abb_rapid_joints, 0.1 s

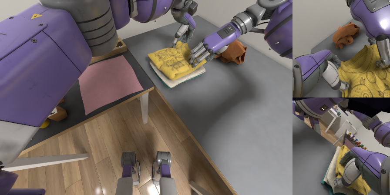R joints 102 56 -58 85 119 -91 -87, 511 -229 67, 9 15 -99, -39 91 10, 50, tips 15 14 125, 21 80 125, 4 79 125, -12 80 122. L joints 127 -11 -91 38 97 -62 -10, 632 -160 66, -8 13 -99, -53 84 15, 53, tips 15 -11 124, 21 -79 125, 4 -79 125, -13 -80 122. Torso joints 280. Base. Head 0 62. Camera 188 0 362, 47 0 -88, 0 -100 0
T_ROB_R: MoveAbsJ [102.4,55.8,-58.2,84.7,118.5,-91.0,-87.0], vmax, fine, tool0;
T_ROB_R: g_MoveTo 50.3;
T_ROB_R: Set_thumb [15.0,14.1,124.6];
T_ROB_R: Set_index [21.2,79.7,125.5];
T_ROB_R: Set_middle [3.9,79.3,125.3];
T_ROB_R: Set_ring [-12.5,79.7,121.9];
T_ROB_L: MoveAbsJ [126.6,-10.7,-91.0,37.7,96.6,-62.2,-10.5], vmax, fine, tool0;
T_ROB_L: g_MoveTo 53.0;
T_ROB_L: Set_thumb [15.4,-11.3,124.2];
T_ROB_L: Set_index [20.6,-79.3,125.5];
T_ROB_L: Set_middle [4.0,-79.2,125.2];
T_ROB_L: Set_ring [-12.9,-80.2,121.6];
Set_torso [279.7];
Set_base [0.0,0.0,0.0];
Set_head [0.0,62.0];

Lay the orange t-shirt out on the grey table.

T_ROB_R: MoveAbsJ [102.7,55.9,-58.3,84.7,117.7,-90.9,-86.8], vmax, fine, tool0;
T_ROB_R: Set_thumb [14.9,13.8,124.6];
T_ROB_R: Set_index [21.3,79.9,125.3];
T_ROB_R: Set_middle [3.8,79.2,125.3];
T_ROB_R: Set_ring [-12.4,79.9,122.0];
T_ROB_L: MoveAbsJ [126.3,-9.9,-90.6,39.0,96.3,-60.8,-10.1], vmax, fine, tool0;
T_ROB_L: g_MoveTo 50.8;
T_ROB_L: Set_thumb [15.2,-13.5,124.4];
T_ROB_L: Set_index [20.6,-79.2,125.5];
T_ROB_L: Set_middle [4.0,-79.0,125.1];
T_ROB_L: Set_ring [-12.8,-79.6,121.8];
